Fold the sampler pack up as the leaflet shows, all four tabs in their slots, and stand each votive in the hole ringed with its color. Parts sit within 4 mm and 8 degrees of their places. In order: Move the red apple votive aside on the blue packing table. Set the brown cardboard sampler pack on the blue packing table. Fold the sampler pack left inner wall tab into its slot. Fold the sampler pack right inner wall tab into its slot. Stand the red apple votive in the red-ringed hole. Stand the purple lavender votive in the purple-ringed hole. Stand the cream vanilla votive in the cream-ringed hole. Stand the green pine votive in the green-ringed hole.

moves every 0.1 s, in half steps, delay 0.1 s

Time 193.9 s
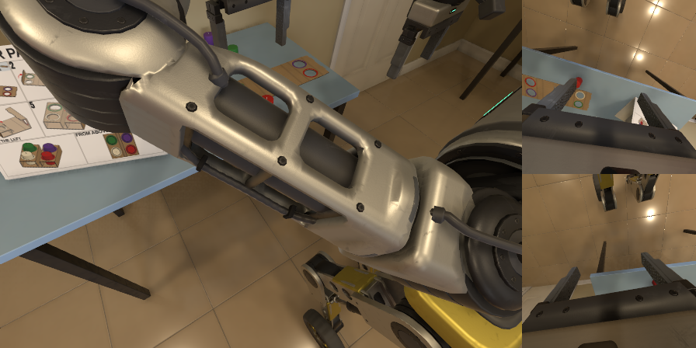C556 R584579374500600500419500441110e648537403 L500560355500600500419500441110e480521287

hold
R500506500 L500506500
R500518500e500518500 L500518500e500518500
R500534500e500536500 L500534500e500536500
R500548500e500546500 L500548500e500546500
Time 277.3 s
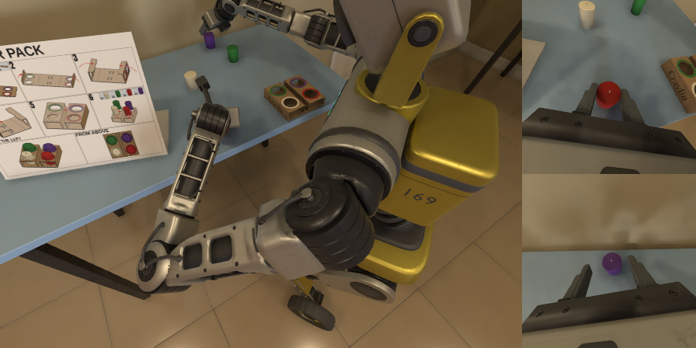C556 R451616499447564555571500570065e547594445 L472623384490564576599500513040e461613277

L500498500
L500478500499500498493
L504452503500502500504
L526430511500508500500
L551428523500514500500
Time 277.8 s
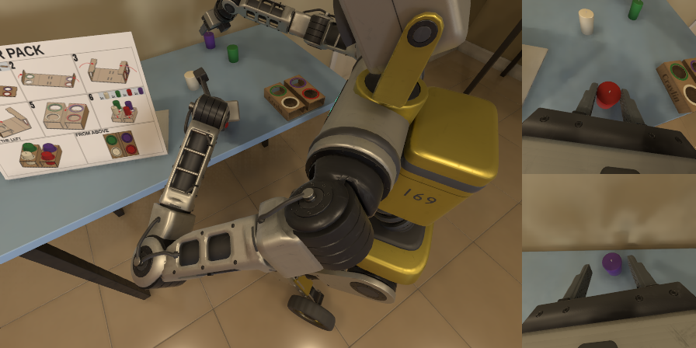C556 R451616499447564555572500570065e547594445 L474615385492565576599500510040e458609281

L580452535500520500500e497484572
L600482544500528500500e511500576
L611498547500532500500e518504576
L611500547500530500500e521500577
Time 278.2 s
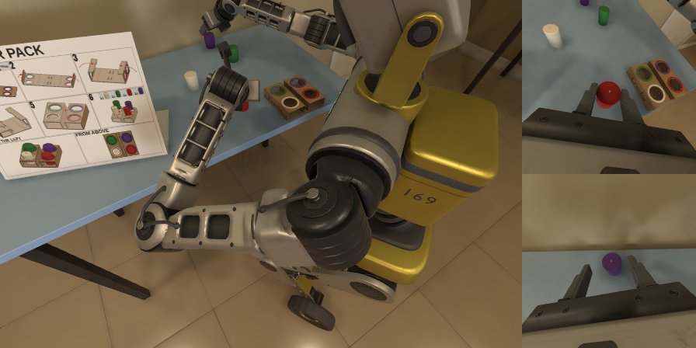C556 R451616499447564555572500570065e547594445 L494609394506565576600500492040e459607297

L613500546502530499500e525498577
L613498546502532499500e532498578
L613498546500532500500
L610500545500530500500
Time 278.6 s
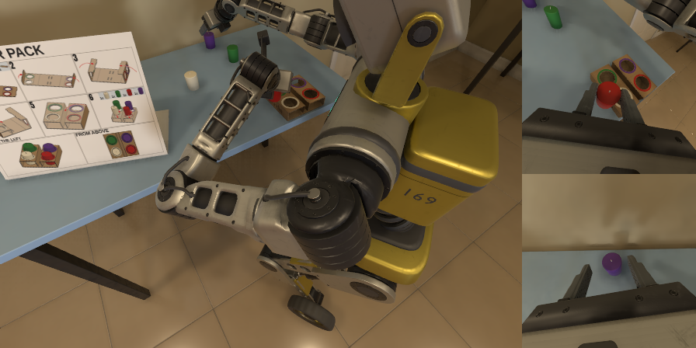C556 R451616499447564555572500570065e547594445 L518609404523565572595500469040e466606314

L610500545502530499500e536478572
L604504542502530499500e528458565
L575516530500522500500e511454542
L541524517500512500500e501466520
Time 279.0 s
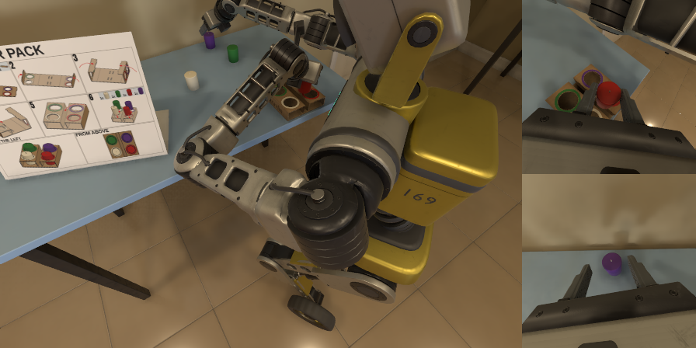C556 R452616499447564555572500570065e547594445 L539610413537565566587500451040e471599327

L514518506e497486504
Le497496499
hold
hold
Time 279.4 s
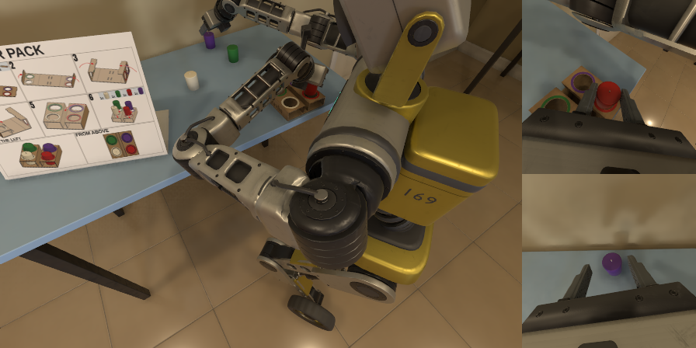C556 R451616499447564555572500570065e547594445 L541613414539565566586500449040e471597328

R497506504 L503506501e497496499
R495516507 L506514503e499492503
R494524510500498500500 L504522503e496488500
R493526513 L501528502e495498496
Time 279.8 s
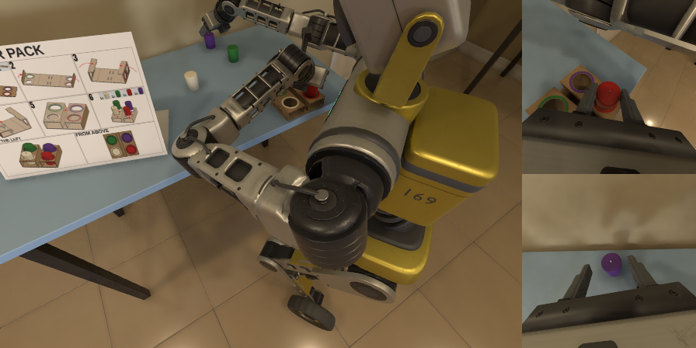C556 R451619500446564554571500570065e546595444 L542615414539565566586500449040e471595328

R491526514 L499532498e499510494
R490522515 L499534498
R490514512 L500526500
R493508508500500500469 L500518500500500500514
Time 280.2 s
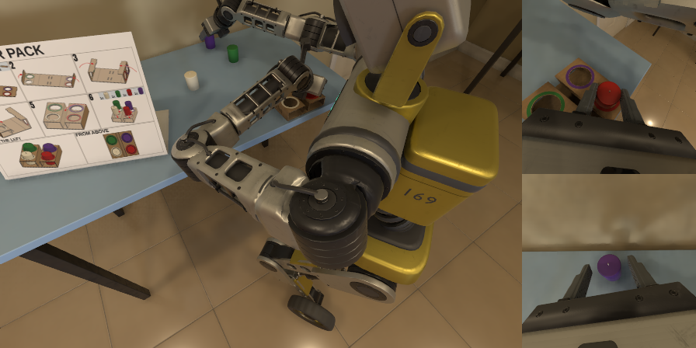C556 R449623503446564554571500571065e543595442 L542622414539565566586500449040e471598327

L500508500
hold
hold
R500496500 L500496500
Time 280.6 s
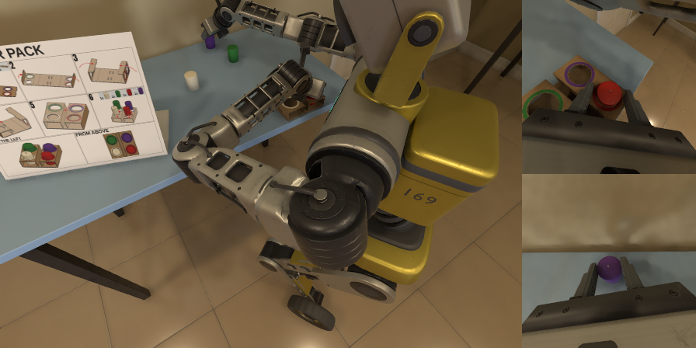C556 R448624504446564554571500571040e542595442 L542623414539565566586500449054e471598327

R500474500 L497474495
R500444500 L491452491500500500503
R506410494500502500500 L467444493502494499500
R518396483500508500500 L443450499502486499500
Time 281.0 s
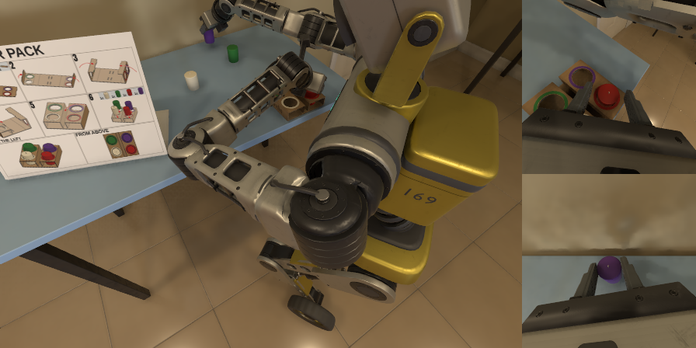C556 R449613503446565554571500570040e542591443 L539615413538564567587500451057e468594326

R544418463500520500500 L415472507502478499500
R566454445500530500500 L399492515504474500500
R581478432500538500500 L385504523506470499500e475514457
R592482422499542498500 L374508524506468499503e480518458
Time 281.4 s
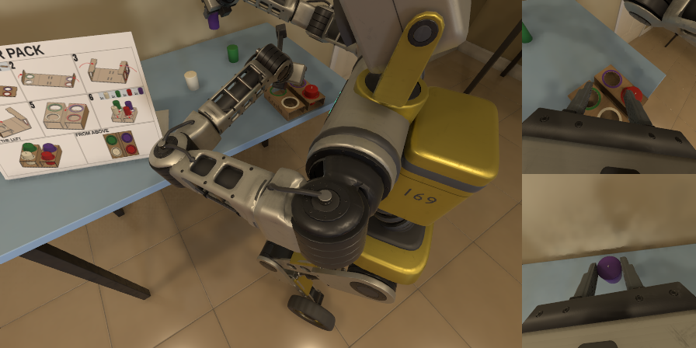C556 R461600493458564564584500555040e551590447 L518611416525562574595501467057e462593318

R598484416499544498500 L369508522506466499500
R600484415499546498500 L367506523507466501500
R584490428499538498500 L390506520505472502500
R560494450499528498500 L423504514503480501500
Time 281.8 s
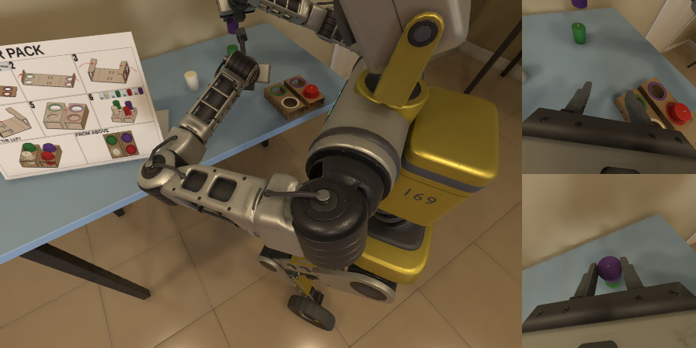C556 R481597476478564574596500528040e557591449 L492613420507558581600502490060e459595311

R542498464498520501500 L446504509502484499500
R534496466498516501500e506474508 L452502508502486499500
R532496467500516500500e519428519 L452502508503488501500
R537498467499518498500e521402518 L452502508503488501503
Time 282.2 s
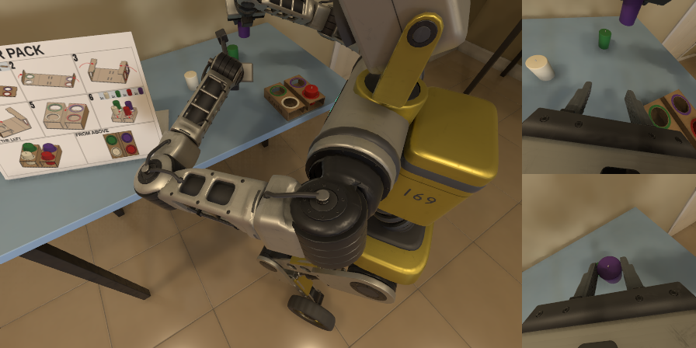C556 R489595468488564576599501515040e559585451 L480613422499557582600501501060e458595310

R544504463499520498500e522398511 L446504509503486501500e500502496
R548508458497522499500e517402502 L439504510503484501500e501504497
R551510459497522499500e512410496 L435504510504482500500e501508497
R551508455497524499500e503416489 L431502512504482500500e503506501
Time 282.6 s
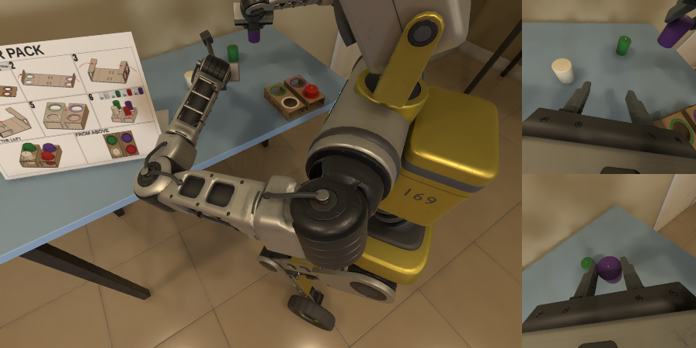C556 R499597460500564577600500500040e563564452 L468614424489555583599501512063e458596309

R563512439500530500500e494408480 L412504513504478500500
R580514425500536500500e488406473 L395504515504472500500
R594516416499542498500e482414466 L403504513504474500500
R597518410497544499500e475430466 L427502512503480501500
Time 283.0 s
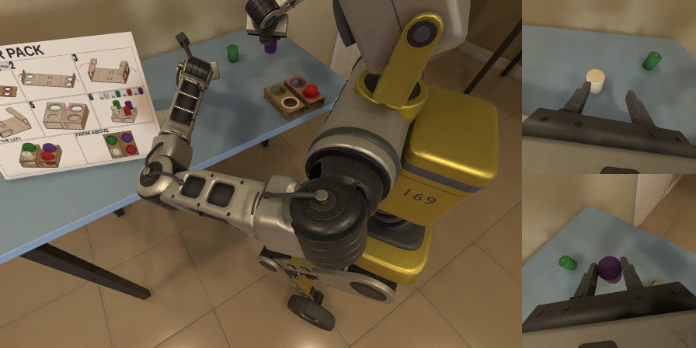C556 R515600445519564574597501475040e561546446 L448615427475553581596500529063e459596311

R593528412499544498500e467440463 L458502506502488499500
R585542418499540498500e460450463 L485498501
R557552445499528498500e458482477 L497500499
R523554474e463512495
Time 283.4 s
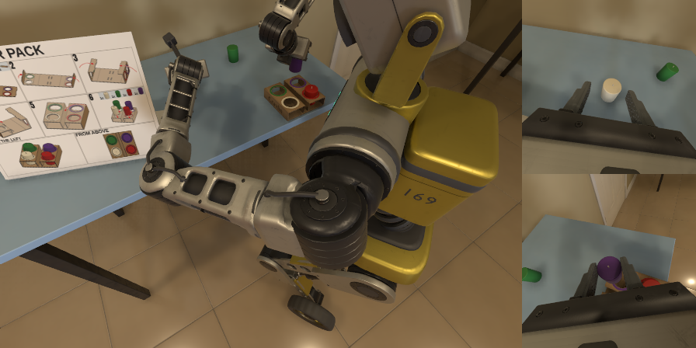C556 R533607430538564567587500450040e554536440 L442615427471553580594500534063e460596312

R503540494e476518502
R499518498
hold
hold
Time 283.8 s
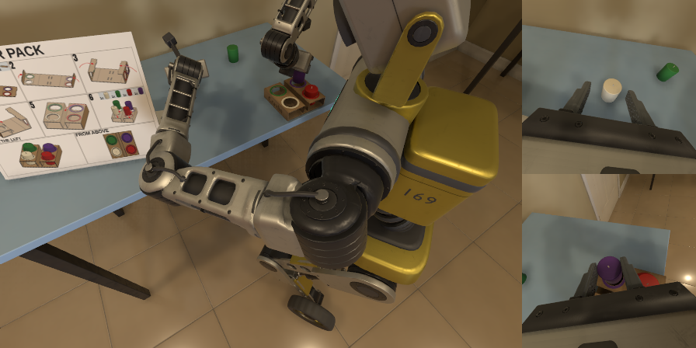C556 R533613429539564566586500449040e551539440 L442615428471553580594500534063e460595312

R499508498 L500508509
R501514497 L501516515
R499522498 L501522522
R499528498 L500524525
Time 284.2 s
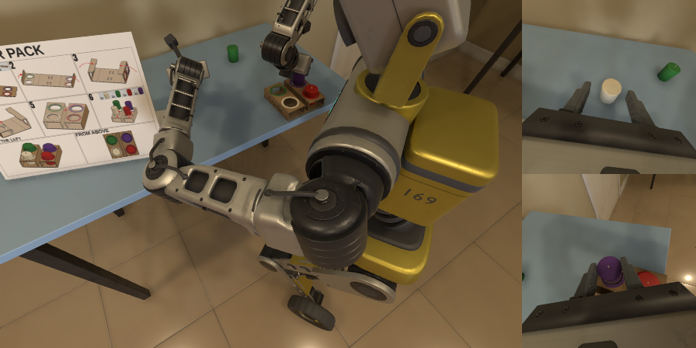C556 R533615429539564566586500449040e549540440 L442618430471553580594500534063e461596315

R500532500 L499526528
R500532500 L498524526
R500526500 L498516522
R500518500500500500514 L496510514501500502471
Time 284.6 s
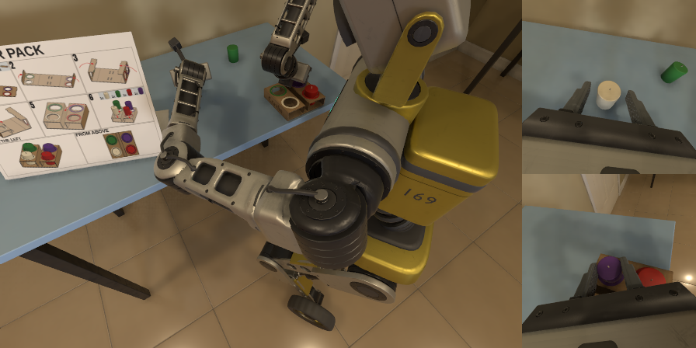C556 R533622429539564566586500449040e545544440 L442623436471553580594500534063e465597320

hold
R500502500 L498502501500500500500
hold
R500496500
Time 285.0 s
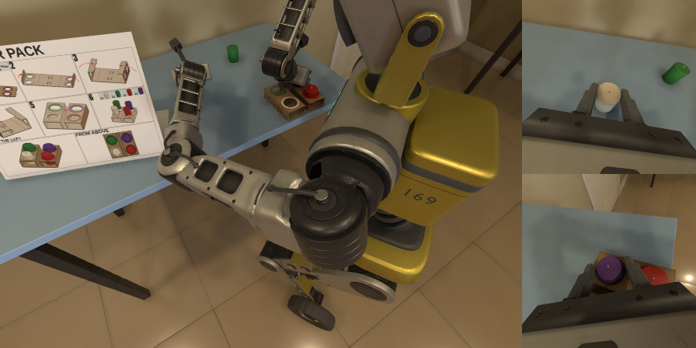C556 R533623429539564566586500449054e545545440 L442623437471552580594500534041e466597321

R497474495 L500502500500500500493
R491452491498500501503 L500502500500500500504
R476446502496494502500
R458452518494488501500
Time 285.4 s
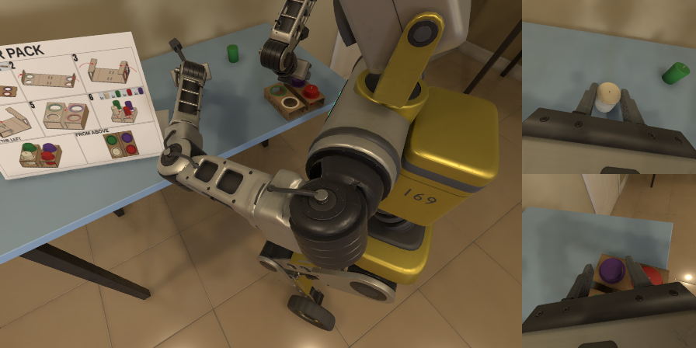C556 R531615428537565566587500451057e548540440 L442623437471552580594500534041e466597321

R434474542489480501500e527486504
R415496561486474503500e521502509 L500498500
R406508571486470503500e516512512 L500478500
R407512572486470503503e511516512 L504450498
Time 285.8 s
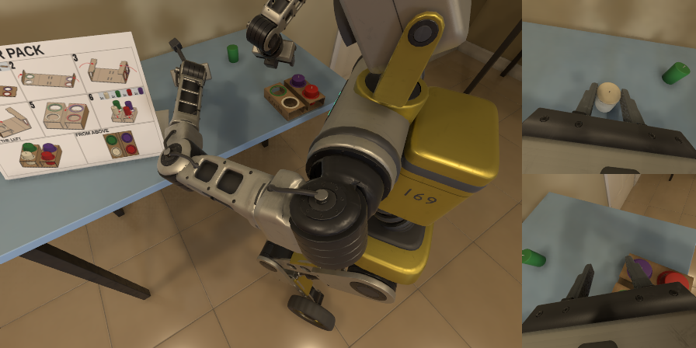C556 R512612441523573564595497469057e553540441 L442620437471552580594500534041e465596321

R406510571485470506500e508528516 L525428491500504500500
R406510570485468506500e507540521 L550426480500508500500
R406512570484468504500e500548521 L582454467500512500500
R406512570484470504503e491540514 L604482461500516500500
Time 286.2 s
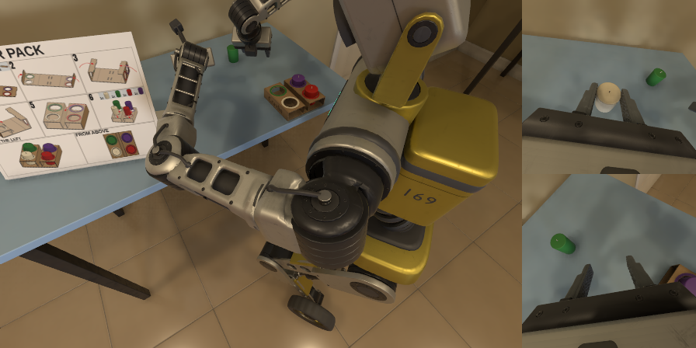C556 R494614454510580559599497488060e553547445 L452608433475552582596500529041e461592317

R406510570485470506500 L613500458500518500500
R409510567487470505500 L615502457500518500500
R426508553488474504500 L616502454499518498500
R449506536493482504500 L616502454499518498500
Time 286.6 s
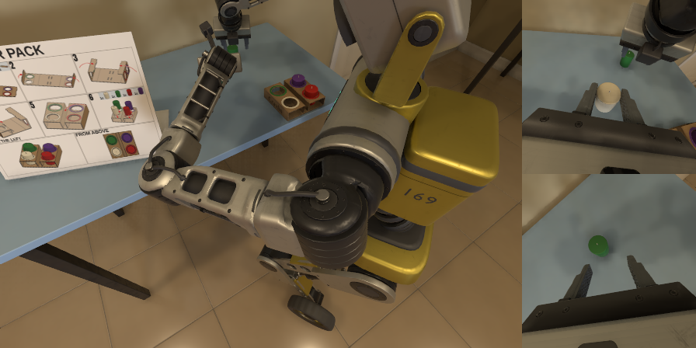C556 R476616468497586551600498508063e548553445 L476608423485552584599500517041e460596311

R474504519497490504500 L617500456500520500500e504520495
L617502456500520500500e508520502
L616502454500518500500e512518510
L616500454500518500500e516514517
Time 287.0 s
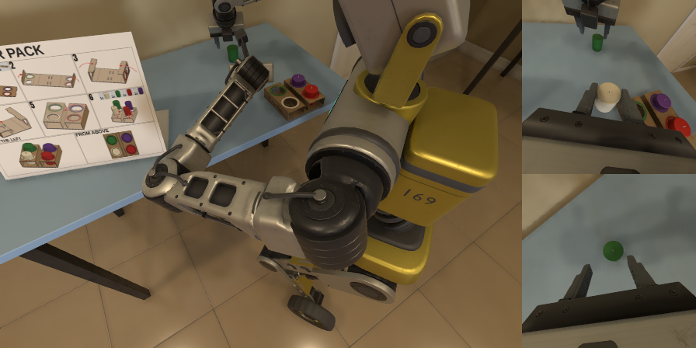C556 R473616470494587550599500513063e547554445 L501608414497552585600500504041e461600311

L617502456499518498500e518514522
L609504458499516498500e520514525
L579516469500512500500e518518517
L543526484500508500500e514522504
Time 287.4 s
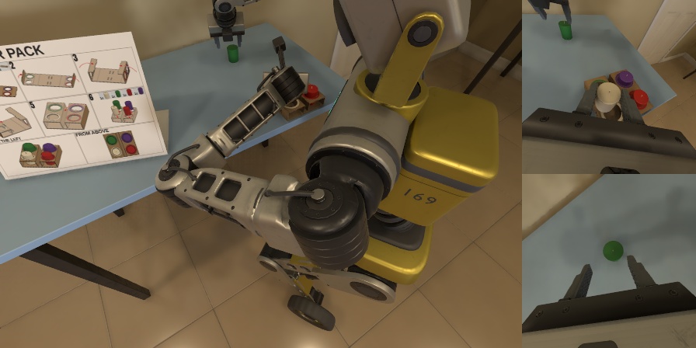C556 R473616470494586550599500513063e547554445 L522610405506552585600500493041e465603316

L517520493e506512499
hold
L500500500
hold
hold
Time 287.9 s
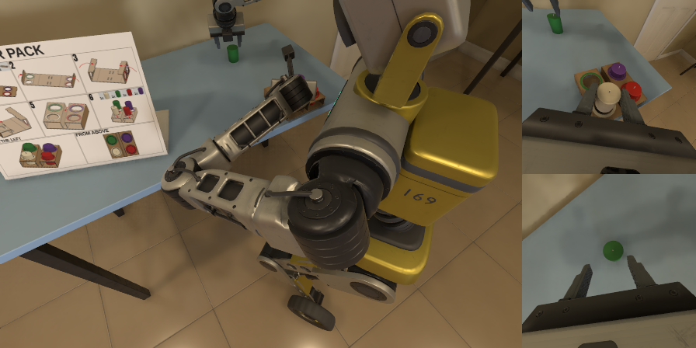C556 R473616470494586550599500513063e547554445 L525612404508552585600500491041e466605315

R501508506 L500506500
R505516513 L501514502
R507522521 L499522503
R507524526 L500528500
R508526528 L499532498
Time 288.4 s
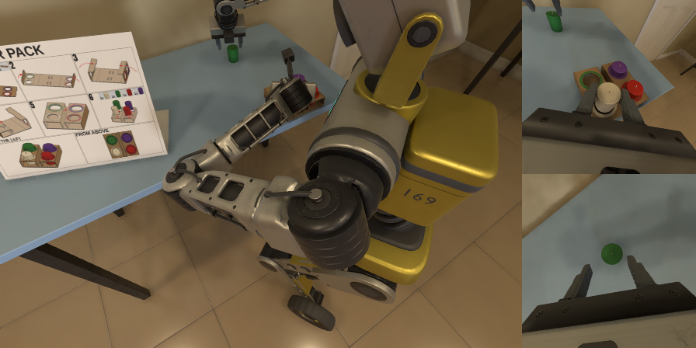C556 R474620473494586550599500513063e548556446 L525616405508552585600500491041e466607314

R507524526e501504502 L500532500
R502516521e497500499 L500526500
R498508513500500500471e497504499 L500518500500500500514
R498504505 L500510500
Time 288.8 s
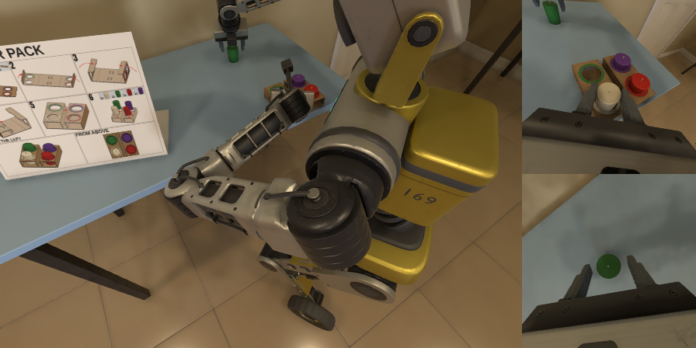C556 R475624478494586550599500513063e548558446 L525622405508552585600500491041e467610312

hold
hold
R500496500 L499496498
R500476500500500500493 L499474494
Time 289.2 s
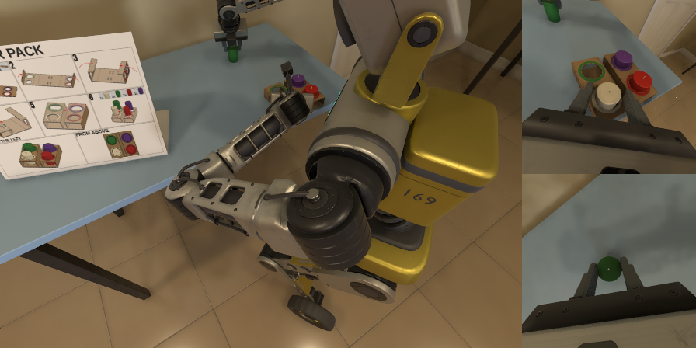C556 R475624479494587550599500513040e548558446 L525623405508552585600500491055e467610312

R503452496500502500504 L497450486500500500503
R516432478500510500500 L491440471e485474497
R529428457500522500500 L481442456500500500505
R547450432500536500500 L467458434
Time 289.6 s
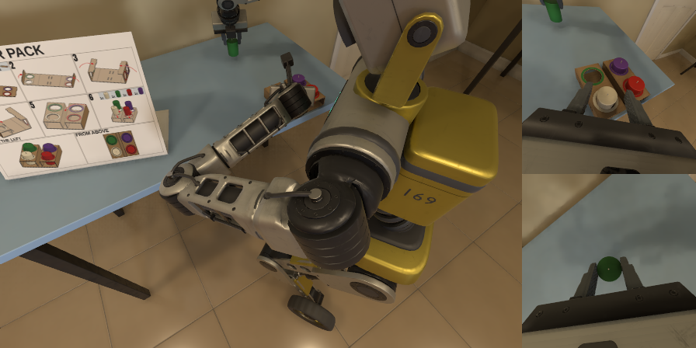C556 R477614476496587550600500508040e551552446 L523613400508552585600500491063e463604311

R562482412499548498500e511474494 L455474420
R569498404499552498500e506480494 L458486430
R569500400499554498500e502484495 L471492450
R569500400499554498500e500488496 L487496475
